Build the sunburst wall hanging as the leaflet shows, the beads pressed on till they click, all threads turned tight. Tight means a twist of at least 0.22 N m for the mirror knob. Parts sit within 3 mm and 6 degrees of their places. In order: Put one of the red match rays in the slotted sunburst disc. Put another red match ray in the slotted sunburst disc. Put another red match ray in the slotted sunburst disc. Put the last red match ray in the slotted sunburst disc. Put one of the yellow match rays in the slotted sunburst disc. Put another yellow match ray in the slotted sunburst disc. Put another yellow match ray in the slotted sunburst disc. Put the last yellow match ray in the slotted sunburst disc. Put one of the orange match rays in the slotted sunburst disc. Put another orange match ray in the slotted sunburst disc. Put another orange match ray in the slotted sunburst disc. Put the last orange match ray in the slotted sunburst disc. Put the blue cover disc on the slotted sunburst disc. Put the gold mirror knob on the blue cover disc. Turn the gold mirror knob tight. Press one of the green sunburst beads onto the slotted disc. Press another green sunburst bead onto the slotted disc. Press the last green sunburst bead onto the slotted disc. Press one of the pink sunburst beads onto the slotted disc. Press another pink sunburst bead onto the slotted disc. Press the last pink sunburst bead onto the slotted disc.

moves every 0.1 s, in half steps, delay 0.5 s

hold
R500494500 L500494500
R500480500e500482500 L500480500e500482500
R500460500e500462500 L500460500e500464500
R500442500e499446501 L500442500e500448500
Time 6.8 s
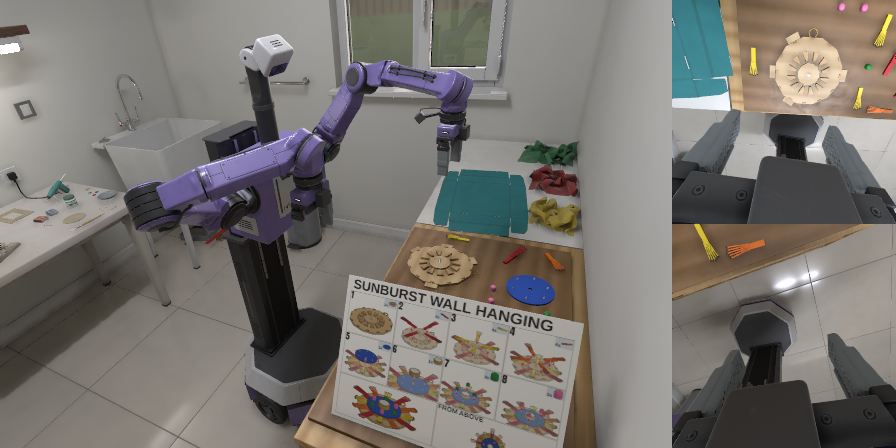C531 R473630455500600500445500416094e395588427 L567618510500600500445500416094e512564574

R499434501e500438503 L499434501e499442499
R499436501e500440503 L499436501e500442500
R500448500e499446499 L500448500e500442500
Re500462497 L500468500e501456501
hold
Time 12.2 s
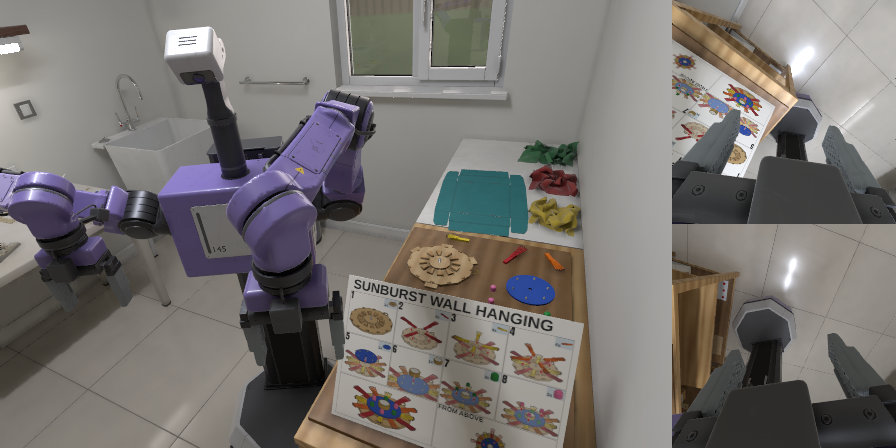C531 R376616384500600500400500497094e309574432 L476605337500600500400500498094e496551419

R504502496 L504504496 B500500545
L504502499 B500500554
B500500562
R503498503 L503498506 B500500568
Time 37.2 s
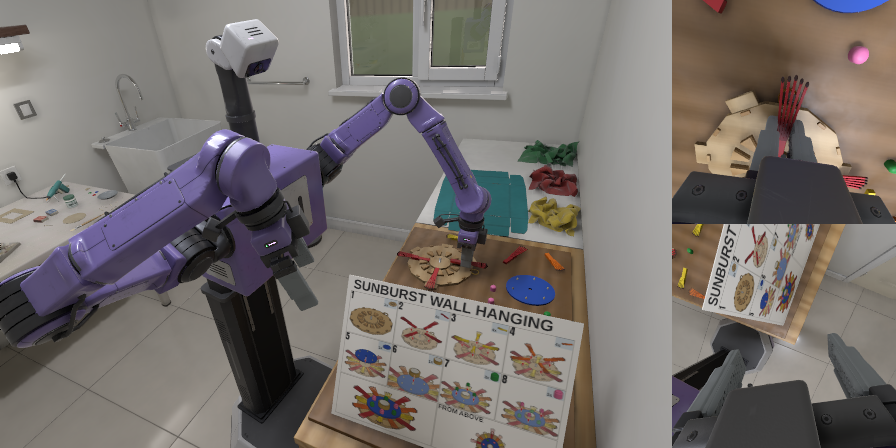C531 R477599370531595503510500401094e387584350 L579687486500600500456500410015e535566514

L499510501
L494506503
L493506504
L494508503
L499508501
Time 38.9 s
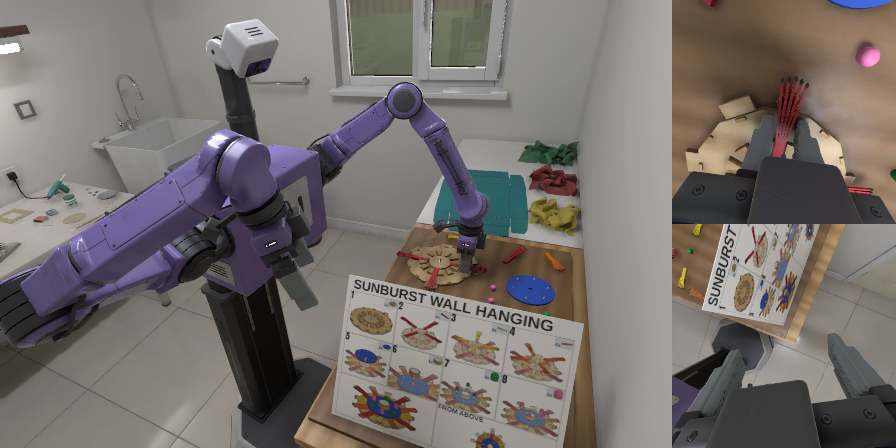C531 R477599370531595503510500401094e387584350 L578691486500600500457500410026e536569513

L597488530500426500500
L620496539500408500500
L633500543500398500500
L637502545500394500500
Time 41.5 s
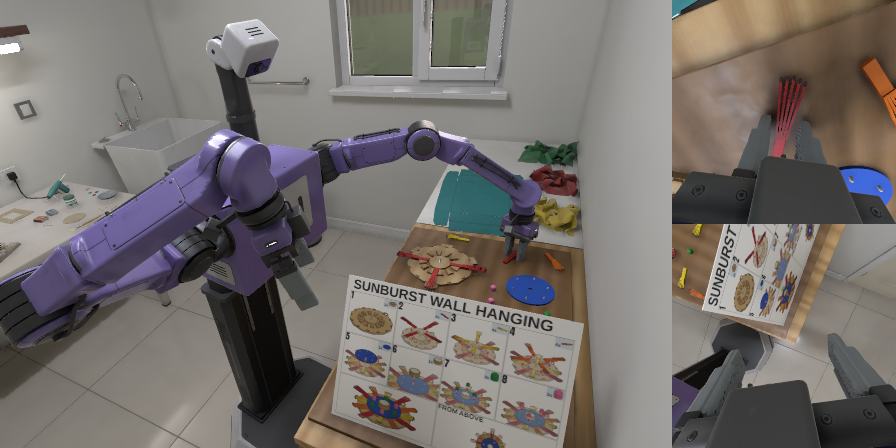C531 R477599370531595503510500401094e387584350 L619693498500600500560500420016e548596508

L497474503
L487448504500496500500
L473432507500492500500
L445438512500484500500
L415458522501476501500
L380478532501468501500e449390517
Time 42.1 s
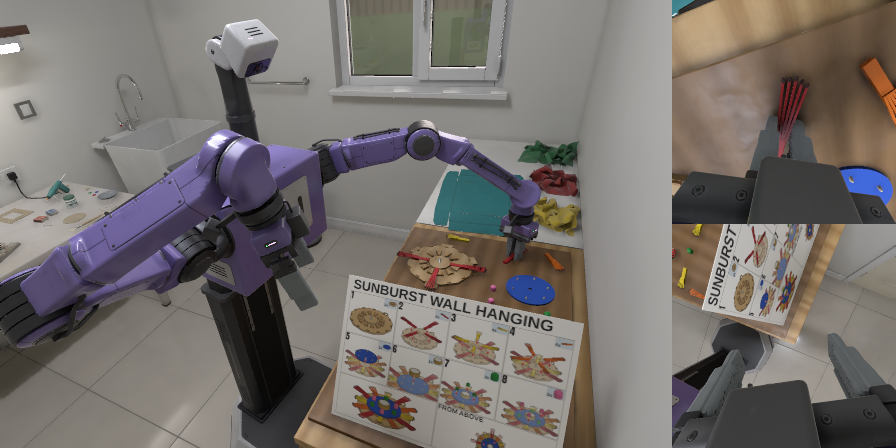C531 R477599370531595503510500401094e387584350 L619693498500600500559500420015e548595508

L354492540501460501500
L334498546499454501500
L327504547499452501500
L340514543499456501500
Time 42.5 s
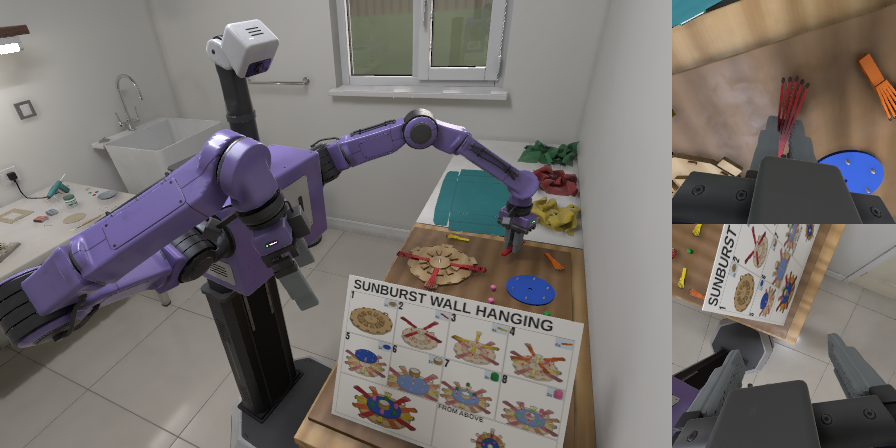C531 R477599370531595503510500401094e387584350 L614684499501600499563499423015e543581510

L363524537501464501500
L398528528501472501500
L431524518501480501500
L462516510
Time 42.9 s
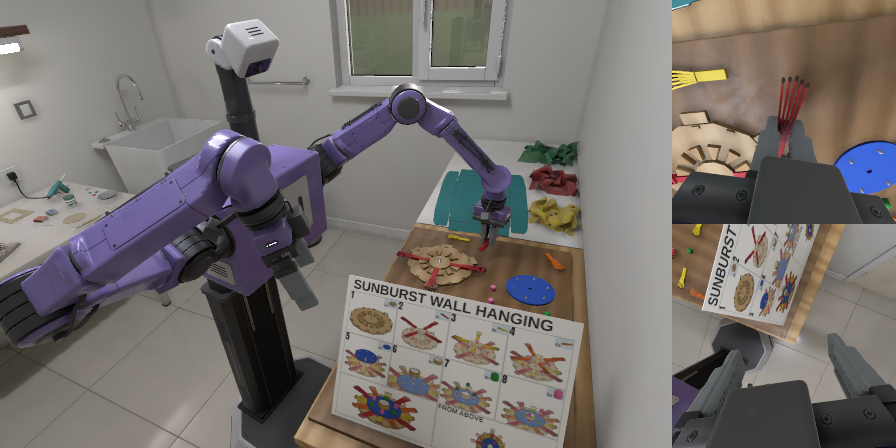C531 R477599370531595503510500401094e387584350 L597682505501600500576499435015e536569512

L480508506
hold
hold
L500500500
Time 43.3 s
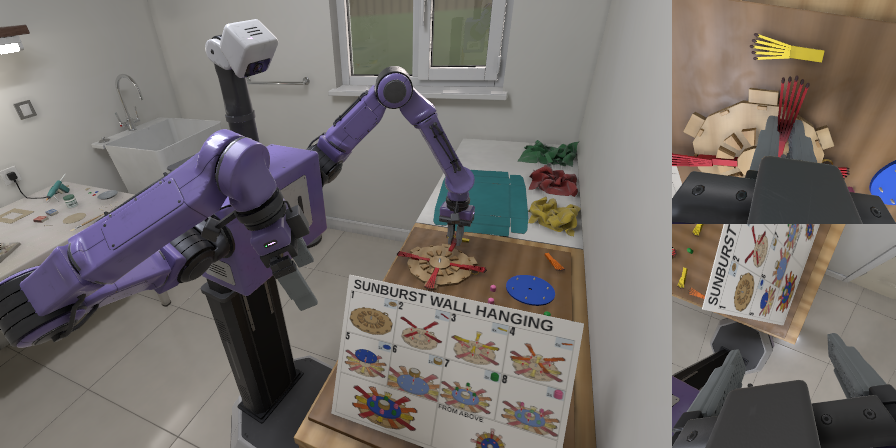C531 R477599370531595503510500401094e387584350 L573686511501600500588499453015e529559513

hold
hold
L501508501500498500500
L504516504501496501500
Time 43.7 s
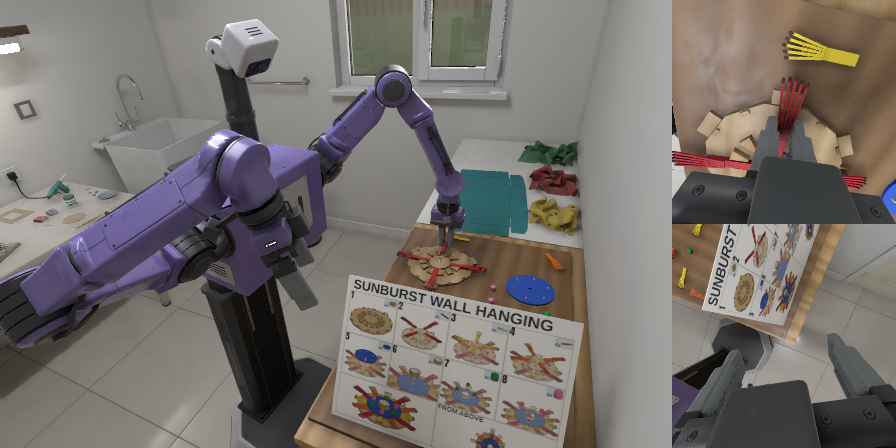C531 R477599370531595503510500401094e387584350 L569687512500600500590499456015e528559513

L503520503
L501518501
L497512497500498500500
L497506494
L496504493
L499508496
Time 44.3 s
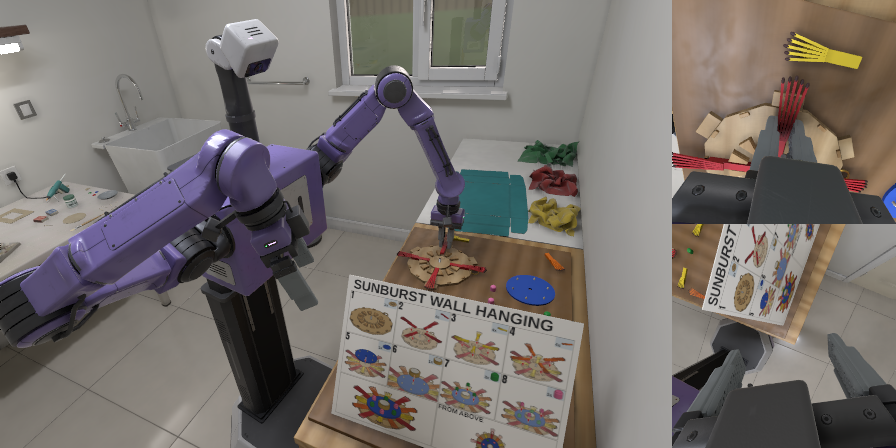C531 R477599370531595503510500401094e387584350 L570689512500600500591500458015e530560512

hold
L500506500500500500511
hold
hold
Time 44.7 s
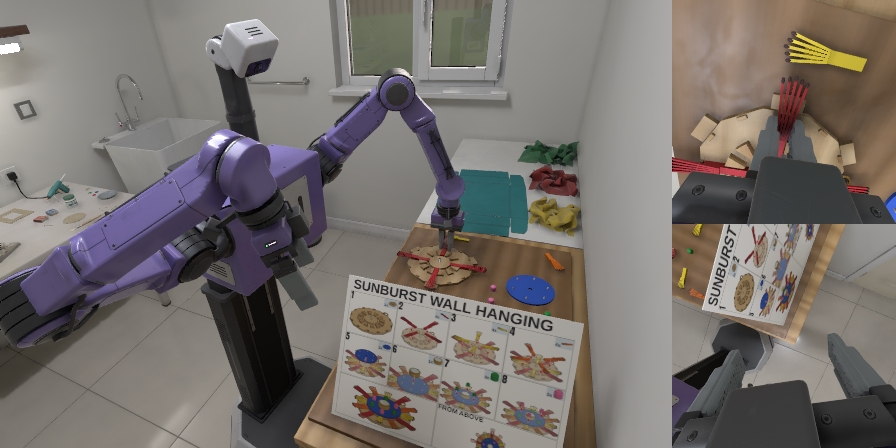C531 R477599370531595503510500401094e387584350 L569690512500600500591500458015e530561512

hold
L501486501
L500472500500502500500
L493456493500508500500
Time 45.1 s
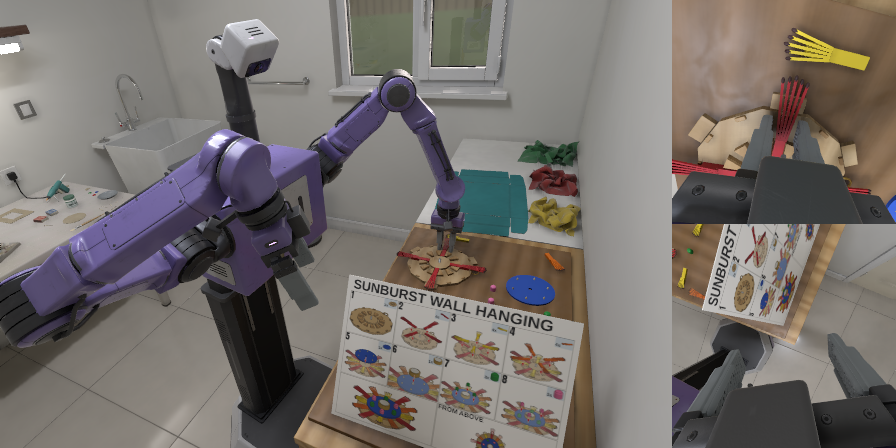C531 R477599370531595503510500401094e387584350 L569691512500600500591500458026e531562512

L483450483500516500504
L466458466500530500500
L451472447500548500500
L433486426499568501500
L417494410499584501500
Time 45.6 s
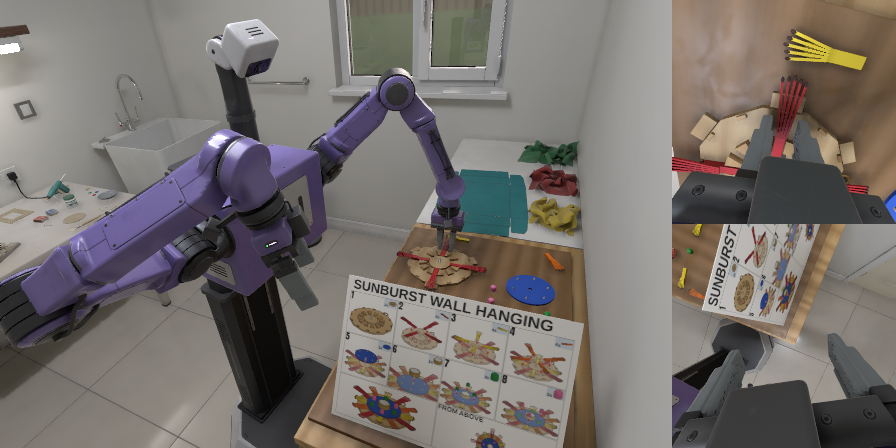C531 R477599370531595503510500401094e387584350 L569688512500600500590500457026e529559512

L406498399499594501500
L400498393500598500500
L397500390500600500500
L397500390500600500500
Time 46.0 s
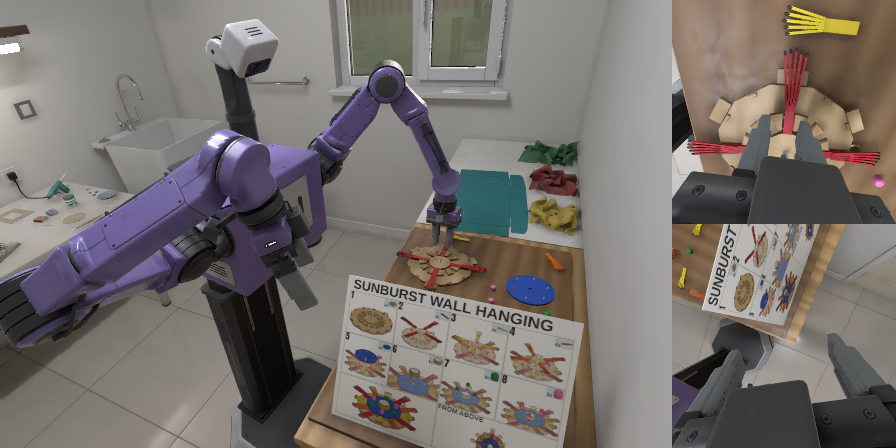C531 R477599370531595503510500401094e387584350 L564683506500600500582500443030e524555510

L397500390499600501500
L399502392499598501500e469496455
L409512402499590501500
L421522417499576501500
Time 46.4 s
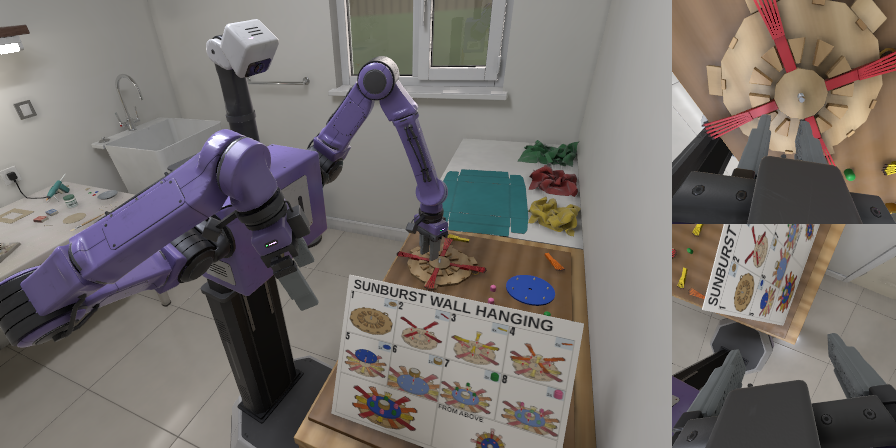C531 R477599370531595503510500401094e387584350 L548683489500600500540500408030e517551503

L441526437499558501500
L459524456499540501500
hold
L489508489
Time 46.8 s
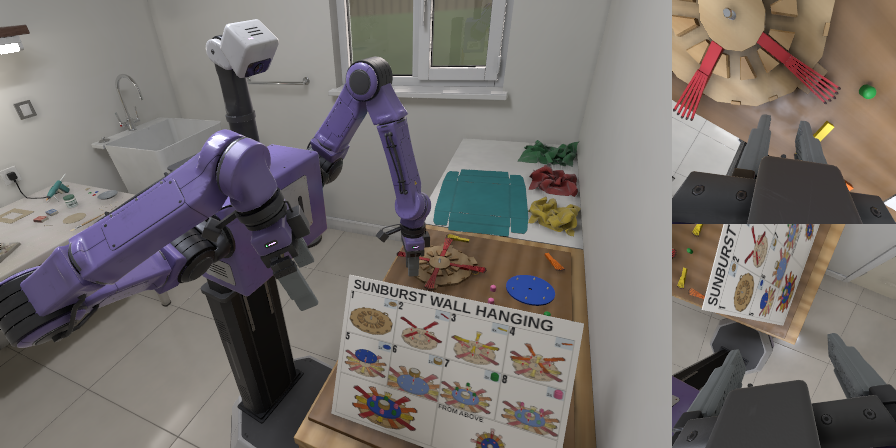C531 R477599370531595503510500401094e387584350 L533683473501600500489500401030e511550495

hold
hold
hold
L500512500
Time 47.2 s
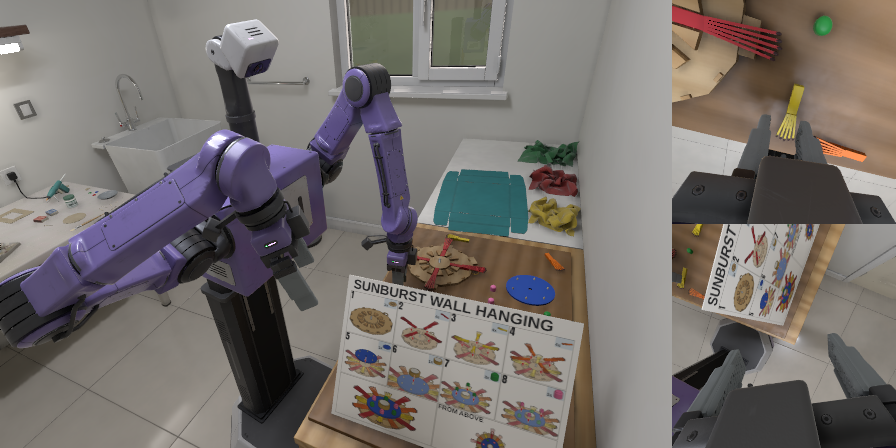C531 R477599370531595503510500401094e387584350 L525687465500600500463500407030e510552488

L500524500
L500534500
L500536500
L500528500
L500518500500500500470
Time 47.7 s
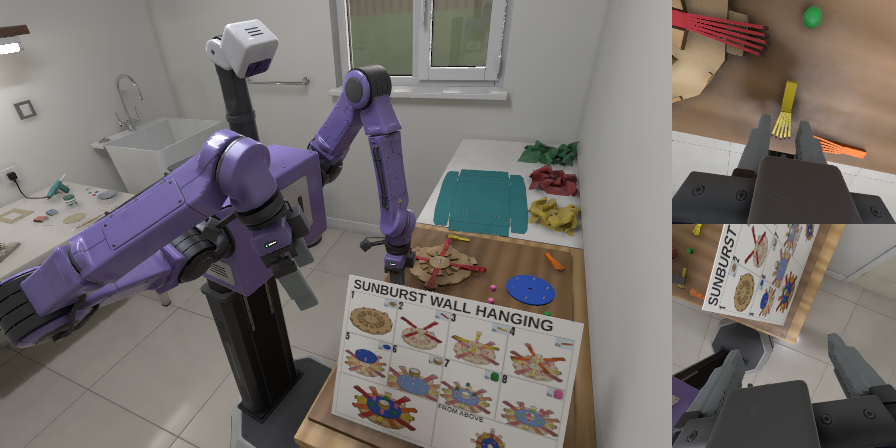C531 R477599370531595503510500401094e387584350 L524687464500600500462500408030e510553488

hold
hold
hold
hold
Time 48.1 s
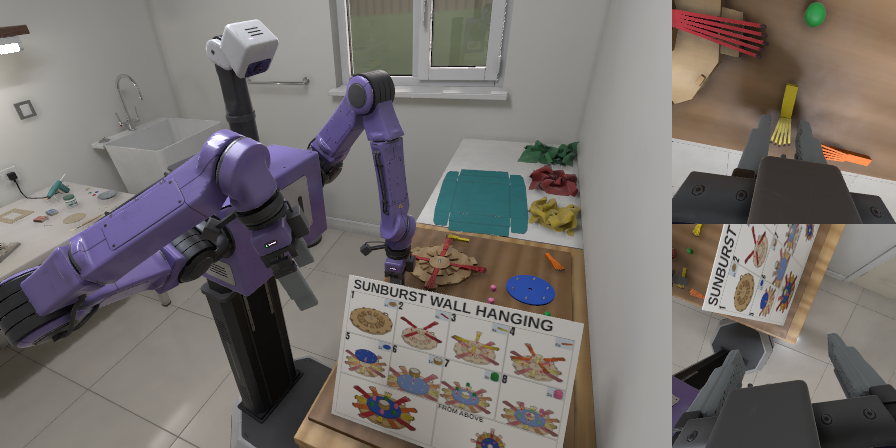C531 R477599370531595503510500401094e387584350 L524692464500600500462500408030e513556483

hold
hold
hold
hold
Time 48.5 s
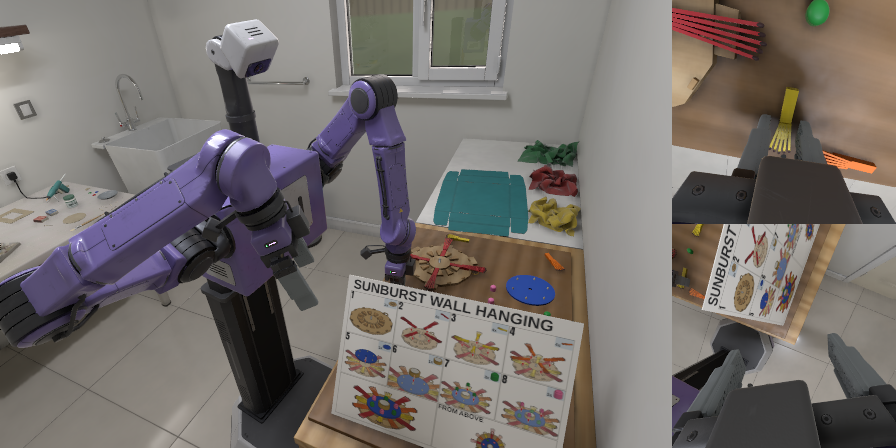C531 R477599370531595503510500401094e387584350 L524693464500600500462500408030e513557483

hold
L500488500
L500472503
L504448510500496500500
L511432523500490500500
L524440544500480500500
L538460567500470500500
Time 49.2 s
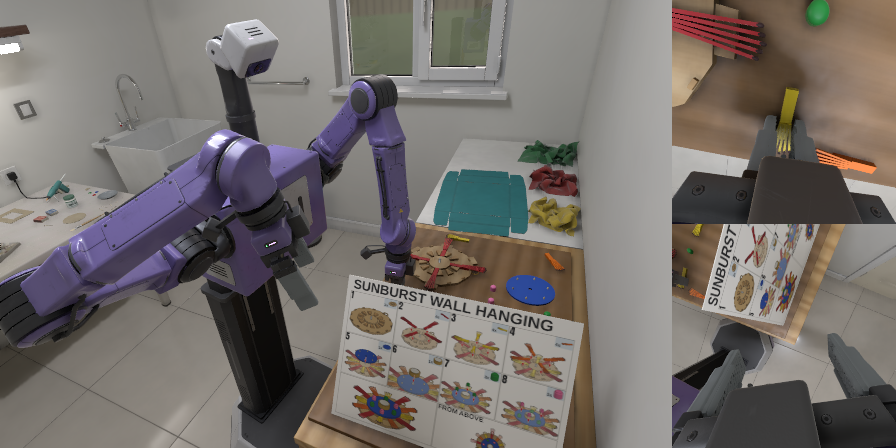C531 R477599370531595503510500401094e387584350 L524693464500600500462500408019e513557483

L553484594501458501500
L564500614501448501500
L564514614500446500500
L557524604501452499500
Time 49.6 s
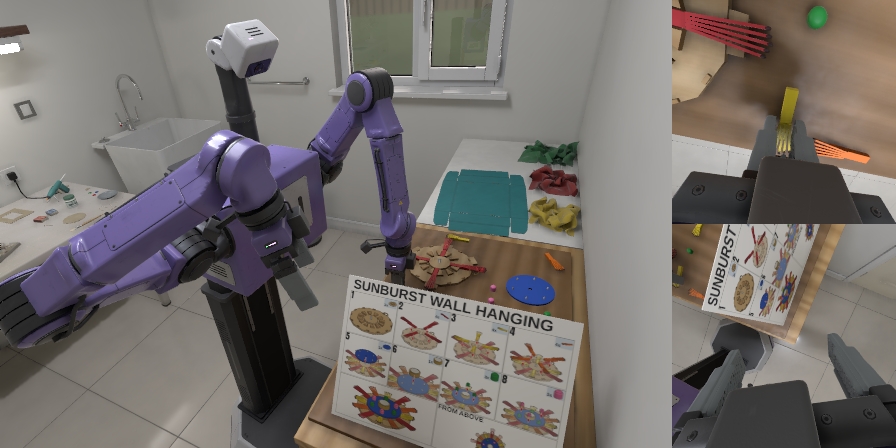C531 R477599370531595503511500401094e387584350 L525687465500600500463500407019e511553488

L542526579501464499500
L531524557501474499500
L518516533
hold
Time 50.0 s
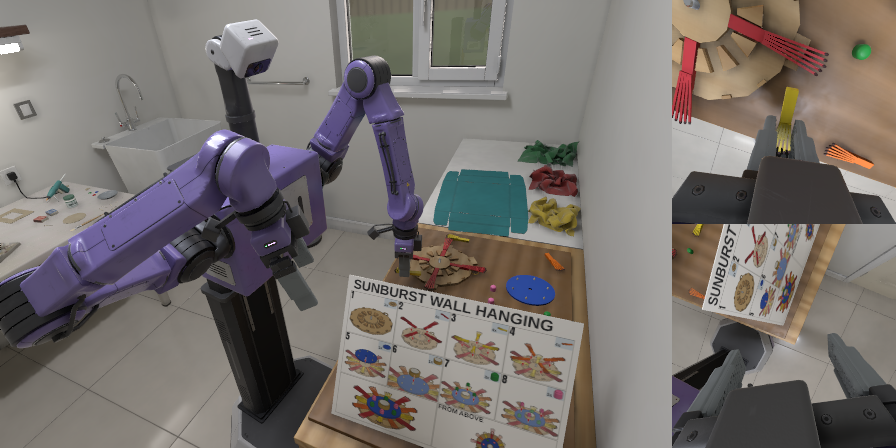C531 R477599370531595503511500401094e387584350 L533683479499600500485499401019e514549502

hold
hold
hold
L499508499
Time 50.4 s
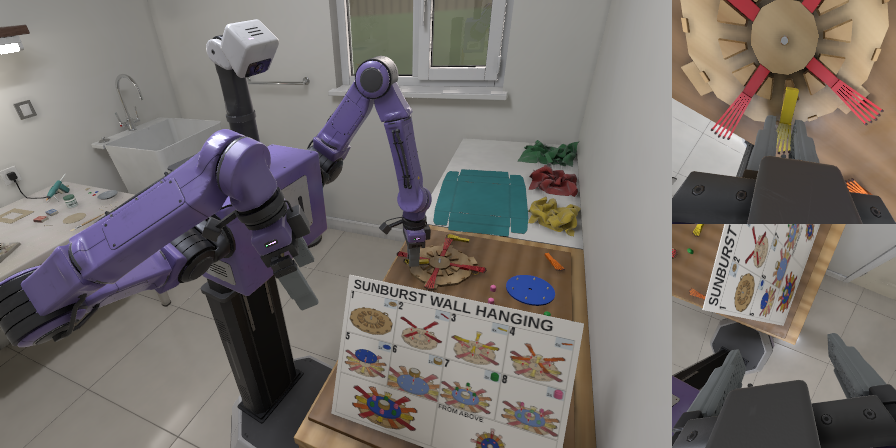C531 R477599370531595503511500401094e387584350 L540686492500600499505499400019e519552506

L496516499
L497518500
L500516500
L506510500
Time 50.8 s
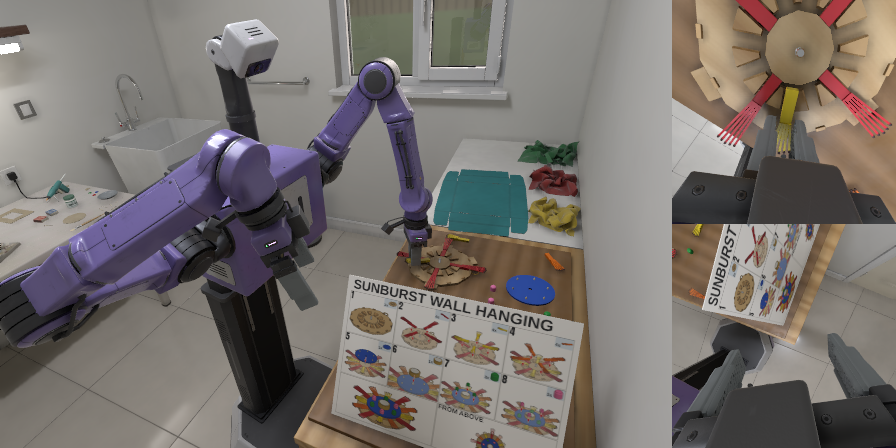C531 R477599370531595503510500401094e387584350 L541687493500600500507500400019e519552506

L507506501
L506506500
L503506500
L503506500
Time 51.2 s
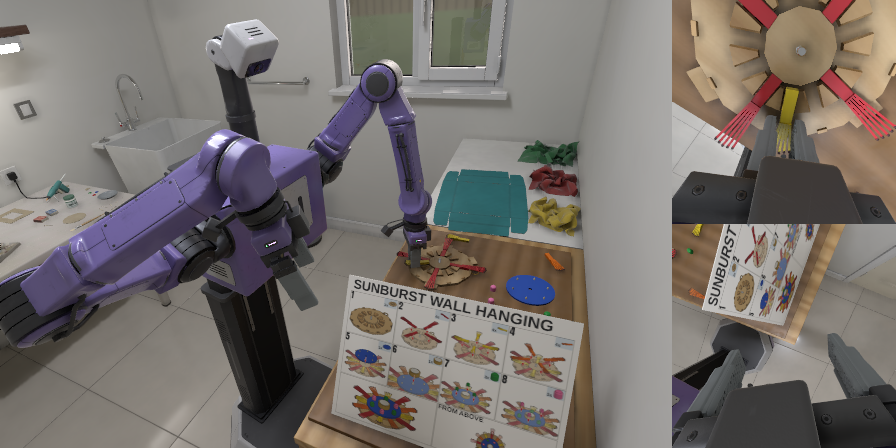C531 R477599370531595503510500401094e387584350 L541689493500600500507500400019e521554505

L501506499500500500511
L500504500
hold
hold
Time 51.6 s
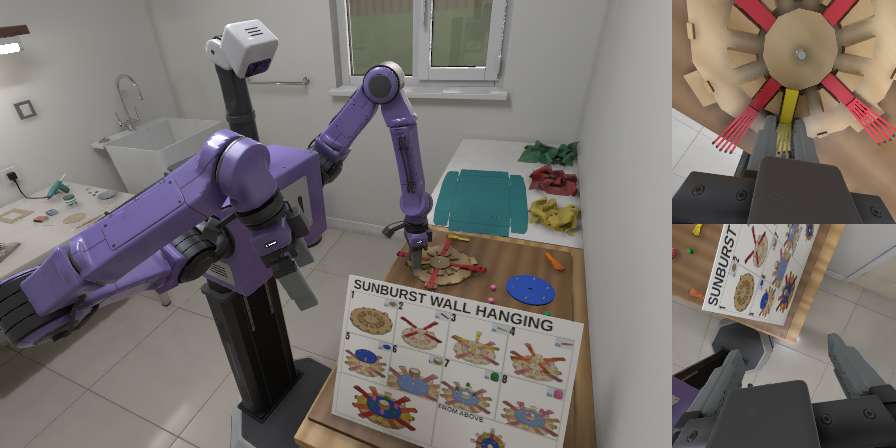C531 R477599370531595503510500401094e387584350 L541690493500600500507500400019e522555504

hold
hold
hold
L500486500
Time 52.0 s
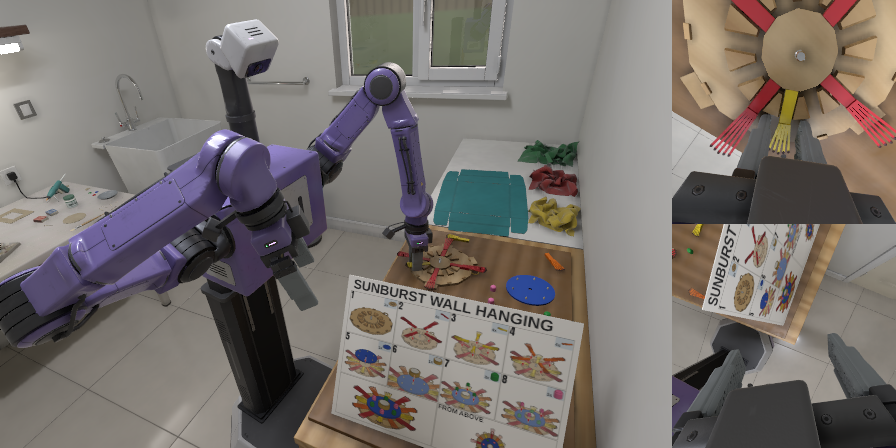C531 R477599370531595503510500401094e387584350 L542691493500600500507500400030e523555504

L501472499
L504456490500504500500
L510450479500508500500
L521460456500516500500
L534474432500524500500
L549488404500534500500e516518473
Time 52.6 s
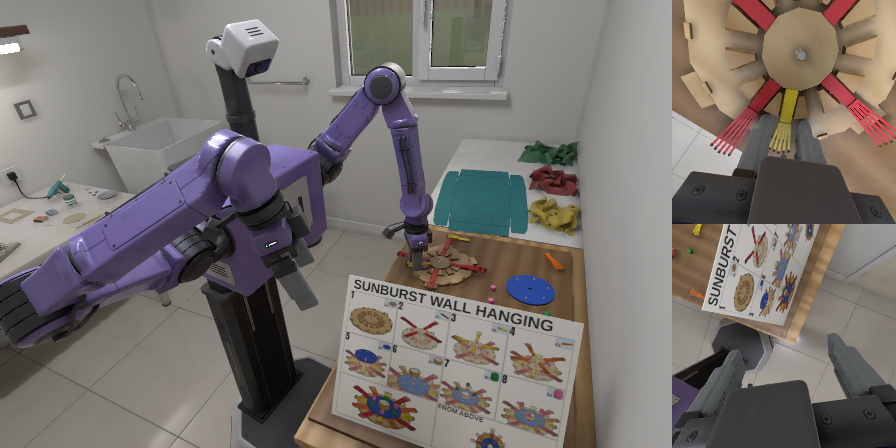C531 R477599370531595503510500401094e387584350 L541690493500600500507500400030e522554505

L559496383500542500500e530530465
L566498367500548500500e538540459
L567500360500550500500e541548454
L569500359500552500500e543556452
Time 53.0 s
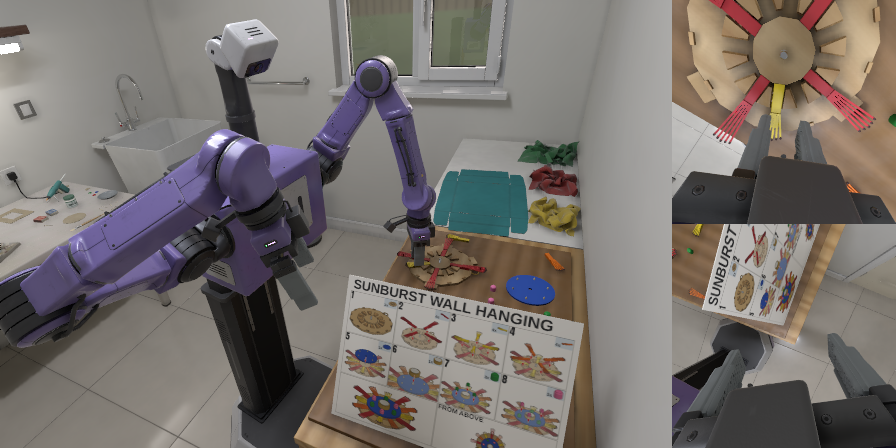C531 R477598370531595503510500401094e387584350 L544683488500600500500500400030e518551506

L567502360500550500500e544562451
L562512375499546499500
L552522393499538499500
L539526420499530499500
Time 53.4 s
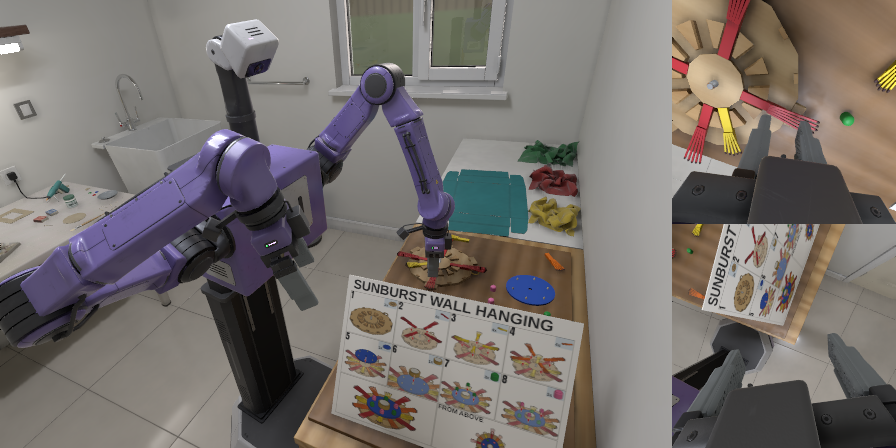C531 R477599370531595503510500401094e387584350 L552683472500600500480500402030e521554501

L526524446499520499500
L514516469
hold
hold
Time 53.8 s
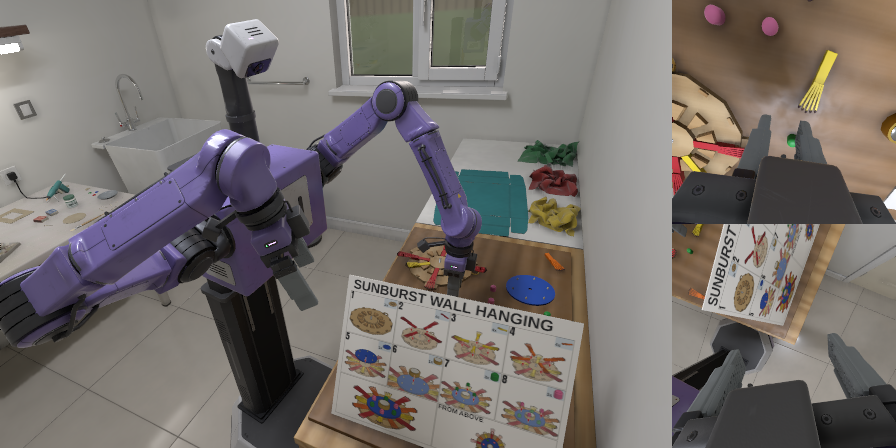C531 R477599370531595503510500401094e387584350 L563684449500600501454501411030e529566492

hold
hold
L501512501
L501524501
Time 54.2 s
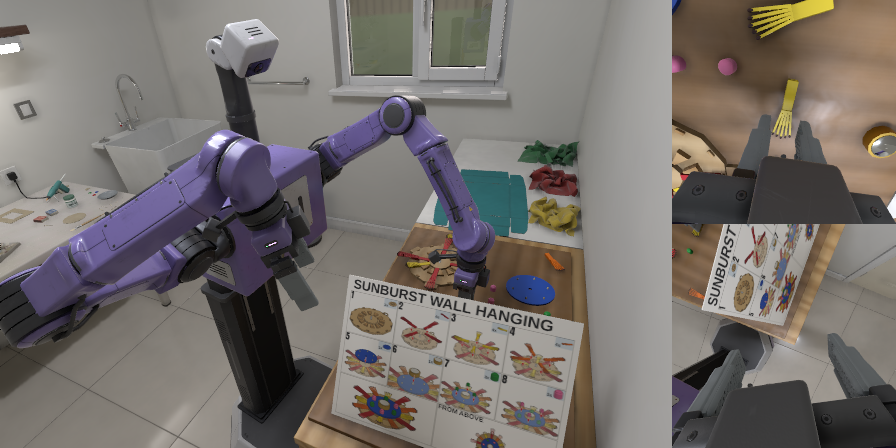C531 R477599370531595503510500401094e387584350 L566687442500600501446500416030e531571488

L500534503
L499536501
L499528501
L500516500500500500470
L500508500
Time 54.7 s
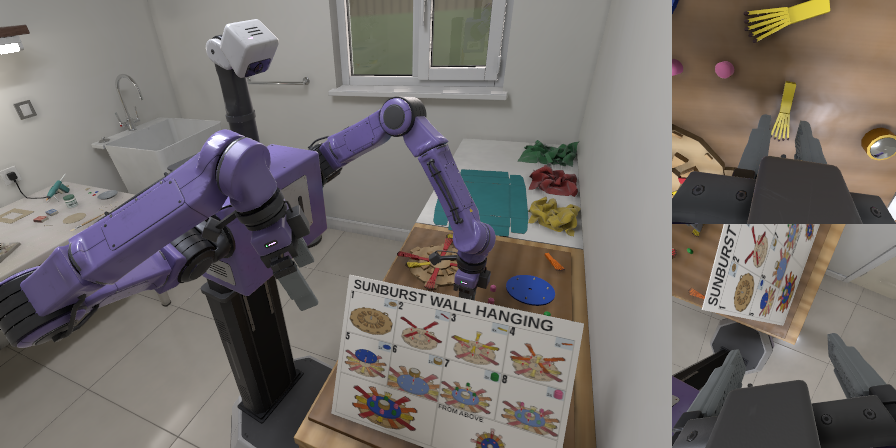C531 R477599370531595503510500401094e387584350 L566688442500600500446500416030e531572488

hold
hold
hold
hold
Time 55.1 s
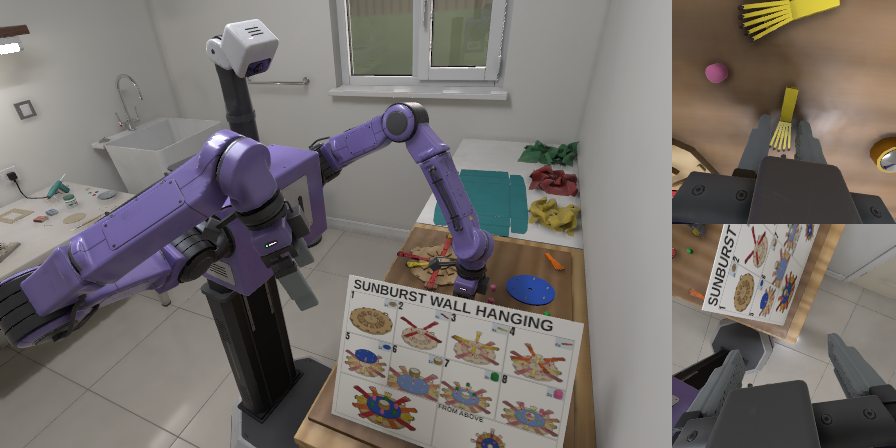C531 R477599370531595503510500401094e387584350 L566693442500600500446500416019e533575486

L500490500
L501474501
L500450506499492501500
L499432513499478501500
L496438524500454500500
L494458537500430500500
L494480551501402501500
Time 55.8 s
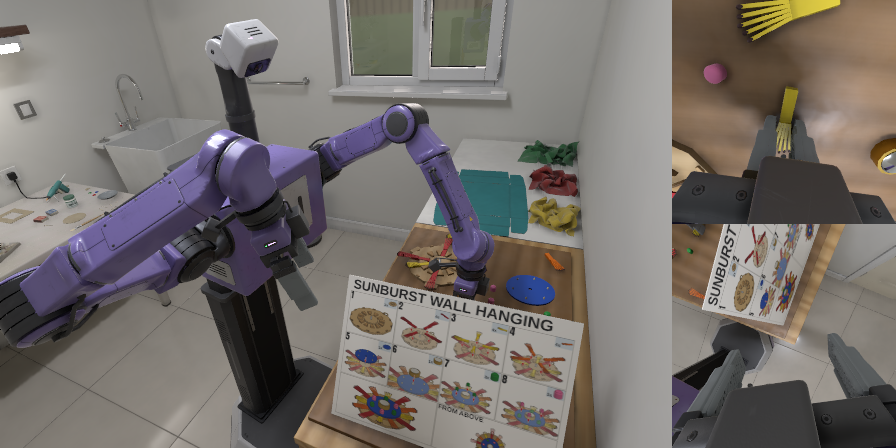C531 R477599370531595503510500401094e387584350 L566693442500600500446500416019e533575486

L493492561501380501500
L493498569501366501500
L491498573501358499500
L491498576501356499500e468476490
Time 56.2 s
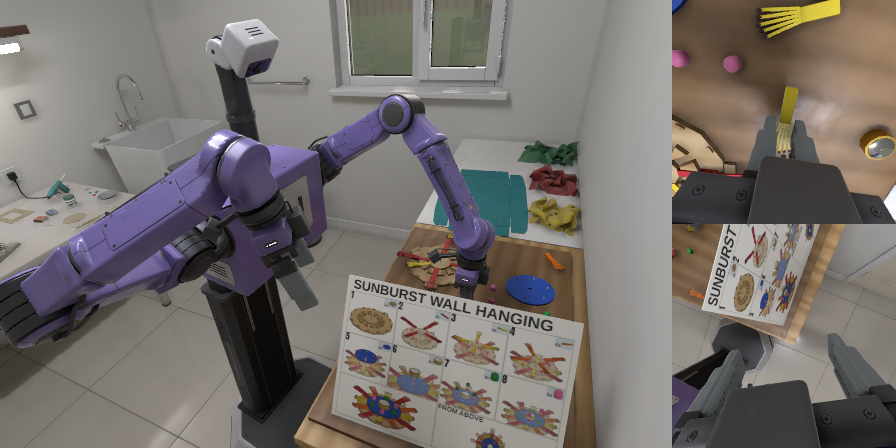C531 R477599370531595503511500401094e387584350 L566684444500600500458500409019e529567489

L491498576501354499500
L491502576503354500500
L492506575501358501500
L493516566500372500500
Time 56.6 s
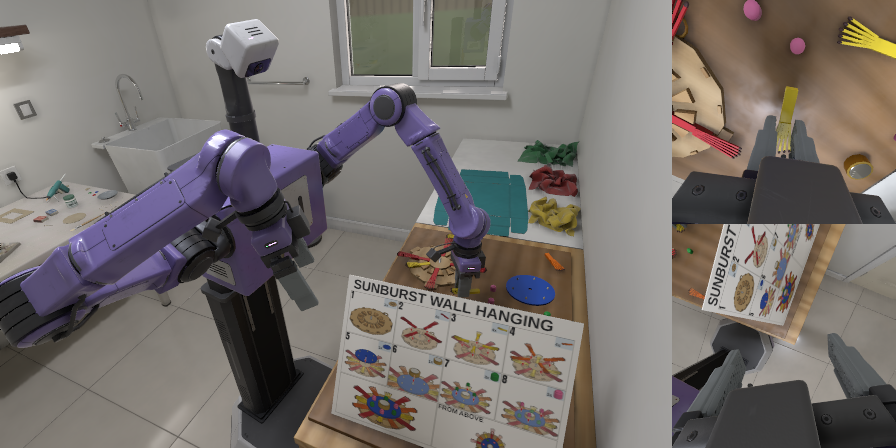C531 R477599370531595503510500401094e387584350 L565682453499600500519500402019e523562488

L494524557501390499500
L494526542501418499500
L496522530501444499500
L498514518500468500500
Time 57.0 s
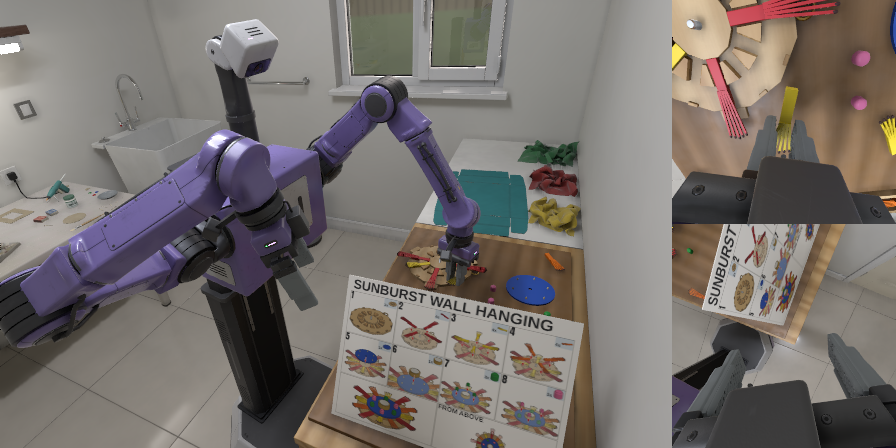C531 R477599370531595503511500401094e387584350 L563682465499600500582501443019e519559486

hold
hold
L500500500500498500500
L500500500
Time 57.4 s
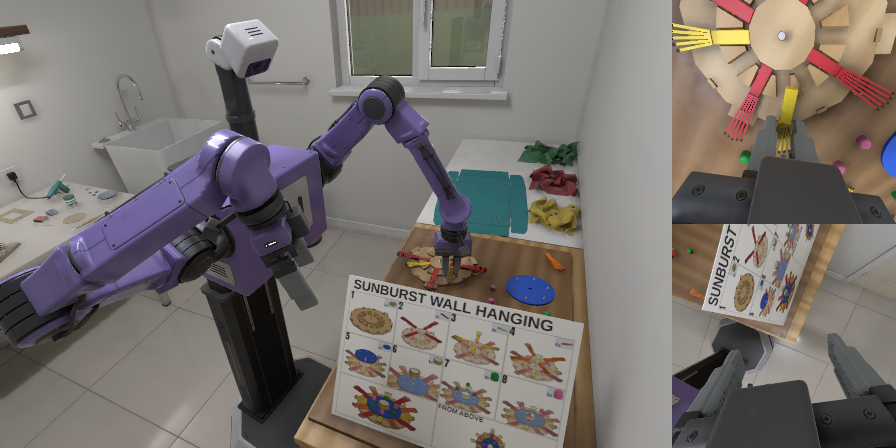C531 R477599370531595503510500401094e387584350 L562686473499600500600501497019e519560484

hold
L500502500
L500508497
L501514496
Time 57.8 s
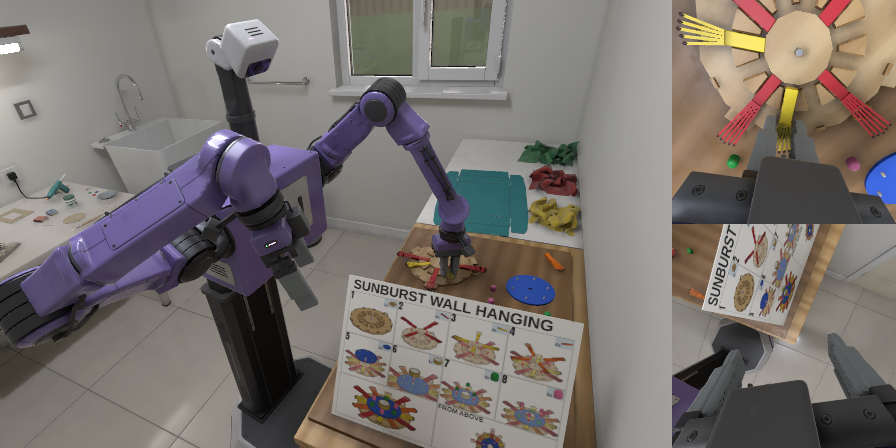C531 R477599370531595503510500401094e387584350 L562687475499600500600501507019e519561484

L500518497
L500516500
L499510504
L500506506
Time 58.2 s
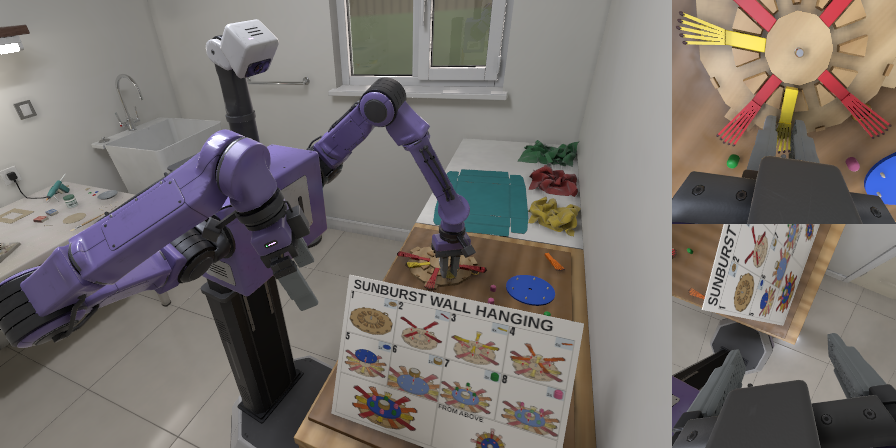C531 R477599370531595503510500401094e387584350 L562687475500600500600500507019e519561484

L500504506
L499506504
L500506503
L499506501500500500511
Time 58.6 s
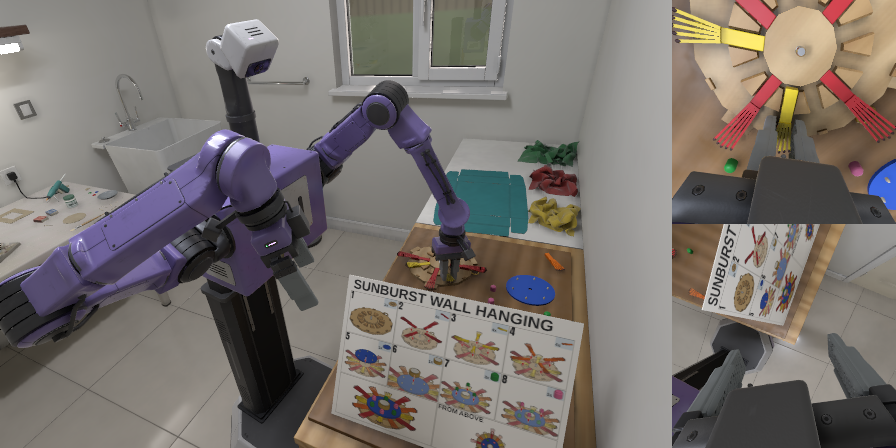C531 R477599370531595503510500401094e387584350 L562690474499600500600501507019e521563483

hold
L500502500
hold
hold
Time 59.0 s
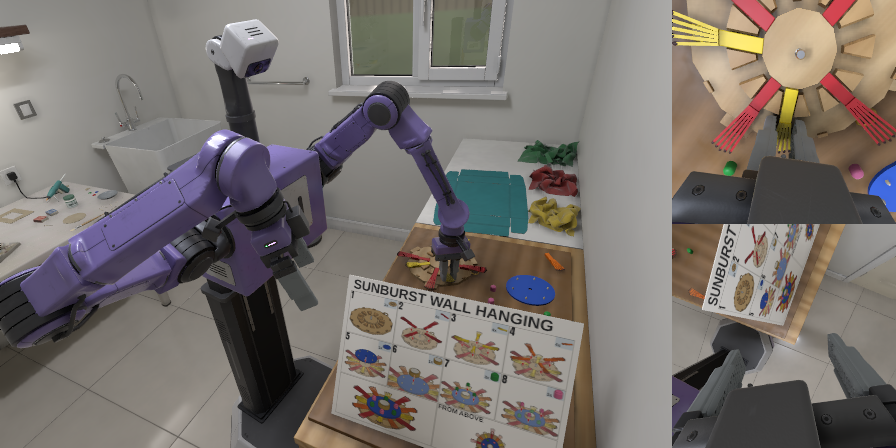C531 R477599370531595503510500401094e387584350 L562691475500600500600500507019e521563483

hold
L500486500
L501472499
L507458490500502500500
L514452477500504500500
L530462454500506500500
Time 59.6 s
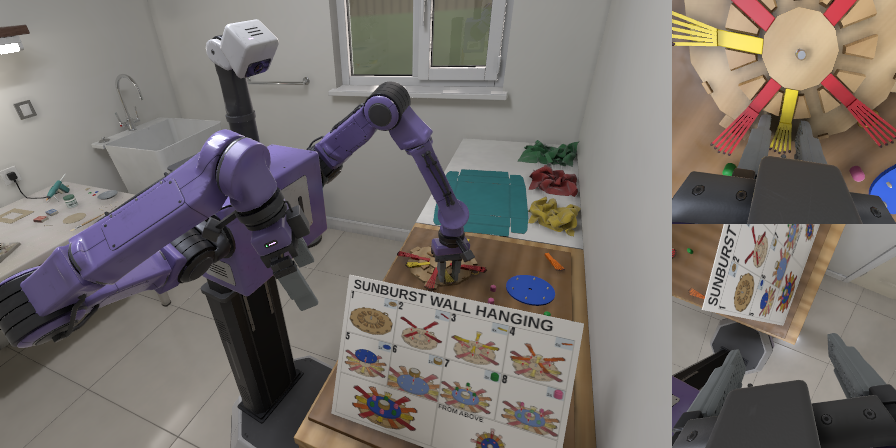C531 R477599370531595503510500401094e387584350 L562691475500600500600500507030e521563483

L549474430500510500500
L568488401500514500500
L584496377500516500500
L594500362500518500500
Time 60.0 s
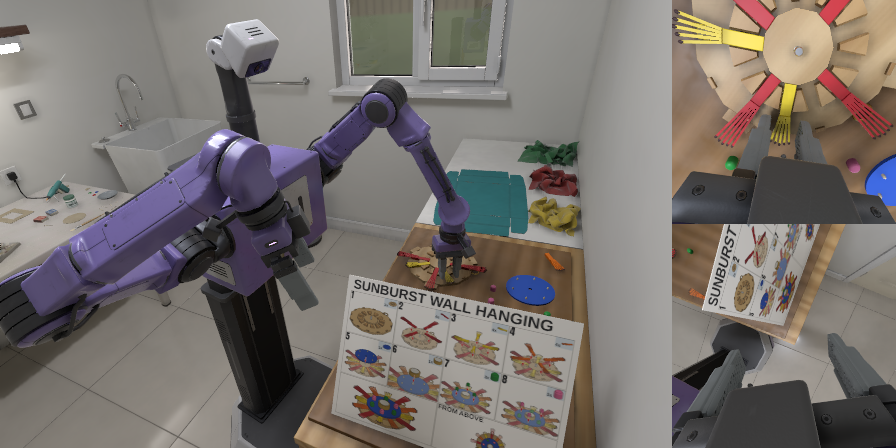C531 R477599370531595503510500401094e387584350 L563686474500600500600500506030e519561483

L596502358500518500500
L587512369499518499500
L574522387499516499500
L556526417499512499500
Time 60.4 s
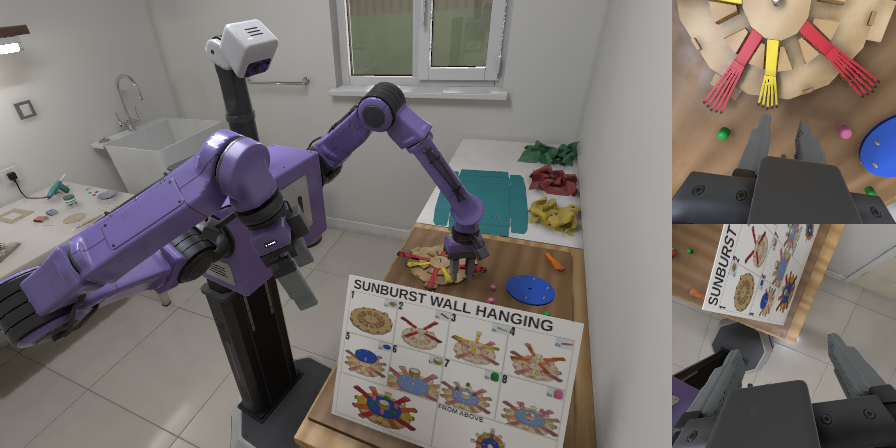C531 R477599370531595503510500401094e387584350 L572683461500600500600500500030e519565478

L540524444
L523516469
hold
hold
